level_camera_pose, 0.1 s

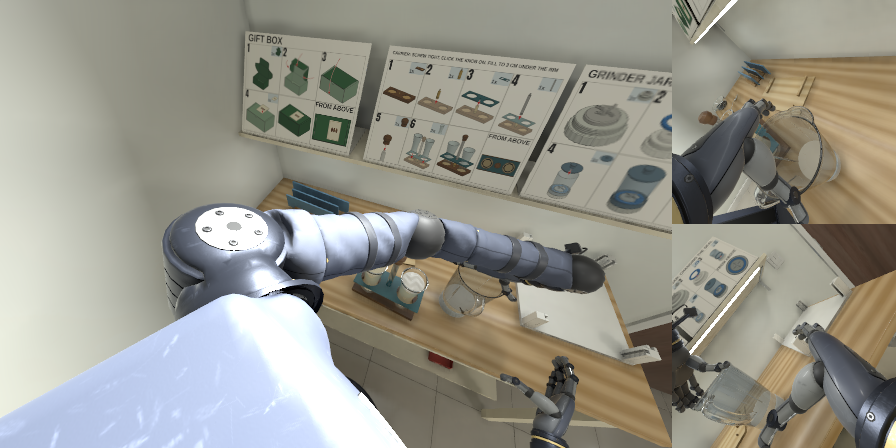R 480 645 95, -21 0 98, 98 -1 21, 96, tips 15 -36 106, 21 130 107, 4 130 108, -13 131 104, -31 125 84. L 407 583 295, 0 100 0, 60 -1 -80, 96, tips 14 37 105, 21 -130 107, 4 -130 108, -12 -131 104, -30 -124 85. Base. Head 55 50. Camera 776, 0 76 64, 100 0 0
R620661274479500598598499521096t500500500i500500500m500500500r500500500l500500500 L602646324500600500560499420096t500500500i500500500m500500500r500500500l500500500 B500500500 E500500

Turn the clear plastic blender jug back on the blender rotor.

Rl500500499 L602643324500600500560500420096t503502498i501500500l500499499 E499500
